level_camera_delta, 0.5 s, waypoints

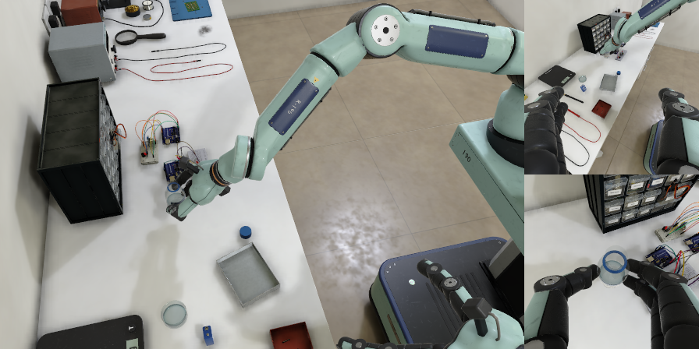R -208 878 630, -65 74 17, 25 0 97, 39, tips 0 -31 176, 15 31 178, -15 30 178. L 192 624 247, -56 57 61, 72 -3 69, 152, tips 0 92 177, 15 -91 178, -15 -91 178. Camera 962, 0 78 63, 100 0 0

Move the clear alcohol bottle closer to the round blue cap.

R641498547500492499486t500514496i500487497m500488496 L500500500500500500500
